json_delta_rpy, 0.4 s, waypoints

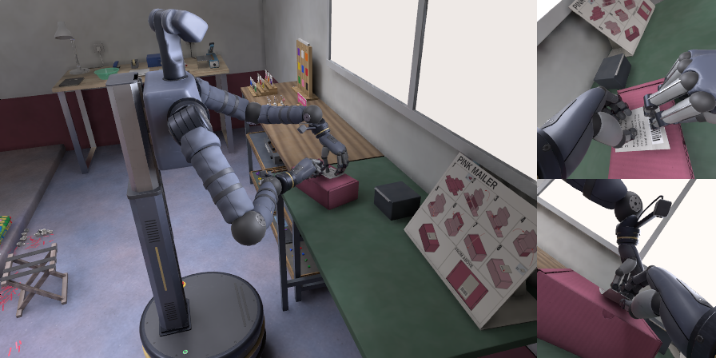R 506 -70 881, 77 29 -58, 54 20 82, 0, tips 15 43 124, 24 55 124, 6 57 124, -10 43 56, -22 42 51. L 567 -54 875, -7 -6 -100, -64 77 0, 24, tips 15 -28 125, 21 -66 125, 4 -66 125, -12 -67 122, -28 -69 109. Base. Camera 55 -1359 1601, 18 86 -47, 97 -23 -6

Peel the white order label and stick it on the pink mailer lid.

{"right": {"position": {"x": 0.1, "y": -0.1, "z": 0.5}, "rotation": {"roll": 0.0, "pitch": 0.0, "yaw": -0.5}, "thumb": {"thumb_x": 0.7, "thumb_y": 4.0, "thumb_z": -1.3}, "index": {"index_x": -0.6, "index_y": -2.7, "index_z": -0.9}, "middle": {"middle_x": 0.0, "middle_y": -3.0, "middle_z": -1.0}, "ring": {"ring_x": -0.1, "ring_y": 0.2, "ring_z": -0.1}, "little": {"little_x": 0.3, "little_y": 0.0, "little_z": -0.1}}, "left": {"position": {"x": 0.1, "y": 0.2, "z": 0.0}, "thumb": {"thumb_x": 0.5, "thumb_y": 0.7, "thumb_z": -0.9}, "index": {"index_x": 0.0, "index_y": -0.2, "index_z": 0.0}, "middle": {"middle_x": 0.0, "middle_y": -0.2, "middle_z": 0.1}, "ring": {"ring_x": 0.0, "ring_y": -0.8, "ring_z": 0.0}, "little": {"little_x": 0.2, "little_y": 0.0, "little_z": 0.1}}, "base": {"forward": -0.1, "left": 0.0, "turn_left": 0.0}}
